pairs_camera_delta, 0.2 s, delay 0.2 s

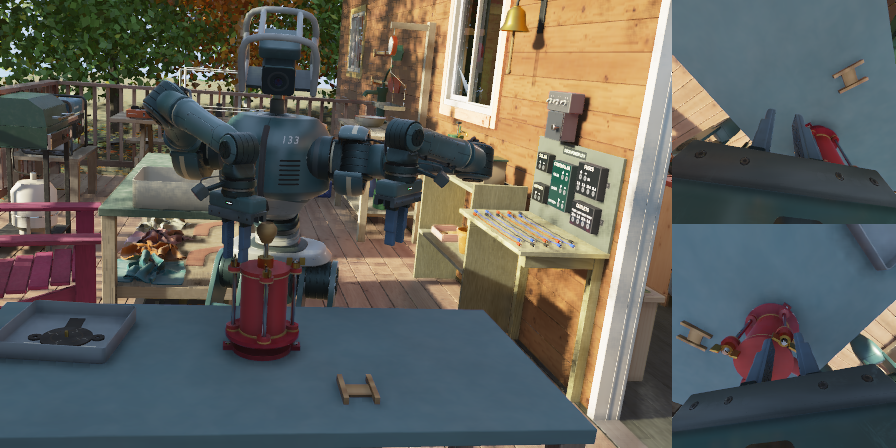R -198 59 1311, -7 97 24, -82 -19 53, 29. L 119 28 1350, -7 97 24, -58 15 -80, 25. Base. Camera 587, 7 -97 -24

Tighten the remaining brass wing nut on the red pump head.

R: position x=+0 y=-11 z=-2 rotation rx=+0.1 ry=+2.1 rz=+0.6 grip=+4 | L: position x=-77 y=-2 z=-12 rotation rx=+0.9 ry=-13.2 rz=-3.3 grip=-5 | base forward=+0 left=+0 turn_left=+0.0
